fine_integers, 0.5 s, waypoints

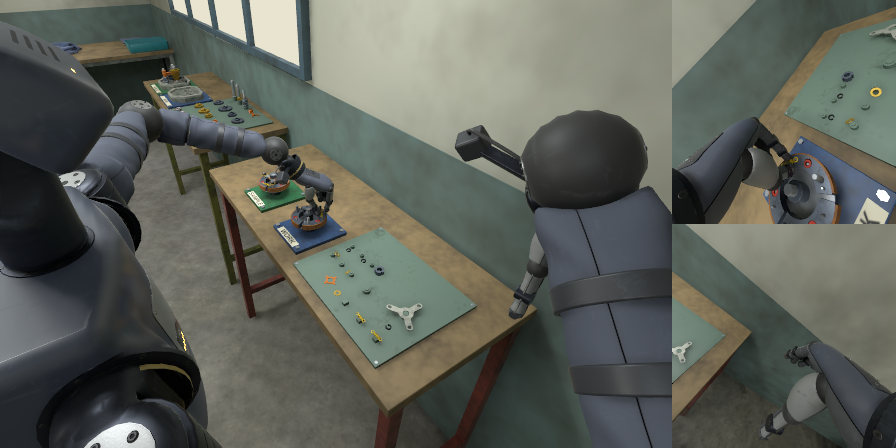R 505 -275 356, 0 0 -100, 100 0 0, 96, tips 15 -12 123, 21 106 124, 4 106 125, -13 107 122, -28 104 102. L 586 364 67, 7 -3 -100, -88 48 -7, 0, tips 15 -36 124, 16 -54 126, 7 -45 65, -10 -43 57, -21 -41 52. Base. Camera 131 -389 672, 45 67 -60, 83 -56 0
50532,-27510,35604,-22170,-22237,53,9600,1494,-1202,12307,2111,10564,12424,395,10632,12533,-1254,10667,12163,-2814,10435,10223,58592,36402,6741,-15825,26646,-960,0,1485,-3590,12396,1633,-5352,12555,659,-4475,6450,-995,-4276,5703,-2146,-4113,5223,0,0,0

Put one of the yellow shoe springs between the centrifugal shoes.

50574,-27527,35597,-22170,-22236,55,9600,1492,-1200,12307,2112,10562,12425,393,10631,12533,-1256,10666,12164,-2815,10434,10224,58703,36568,6741,-15292,26985,-930,0,1508,-4183,12211,1741,-4622,12271,658,-4428,6464,-1005,-4302,5684,-2104,-4112,5222,-1,0,10
